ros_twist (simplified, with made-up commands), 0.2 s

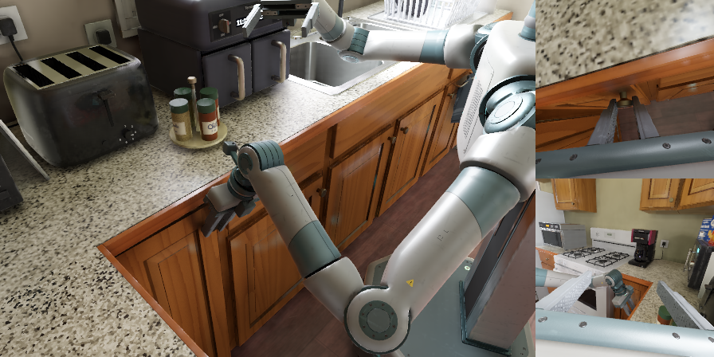R 599 96 1159, -8 99 -14, 99 7 -8, 128. L 650 387 782, 48 -3 -87, -44 -87 -21, 30. Camera 310 960 1423, 27 -75 -60, -94 -33 0

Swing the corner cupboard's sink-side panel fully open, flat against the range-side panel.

right_twist: {linear: {x: -0.003, y: 0.001, z: 0.001}, angular: {x: 0.00, y: 0.00, z: 0.00}}
right_gripper: {position: 0.128}
left_twist: {linear: {x: -0.123, y: 0.106, z: -0.004}, angular: {x: -0.01, y: -0.01, z: -0.67}}
left_gripper: {position: 0.019}
